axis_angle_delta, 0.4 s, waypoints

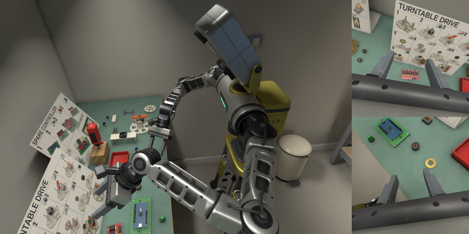R 414 -24 115, 34 60 -73, 86 -50 -1, 52. L 556 356 327, 75 7 -66, 10 -100 0, 66. Base. Camera 330 731 902, -3 -79 -61, -100 8 -6

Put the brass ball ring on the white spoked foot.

right position: 6.9 0.3 -5.3; rotation: 0.08 -0.09 -0.99 11.3
left position: 0.0 0.0 0.0
base: 0.0 0.0 0.0
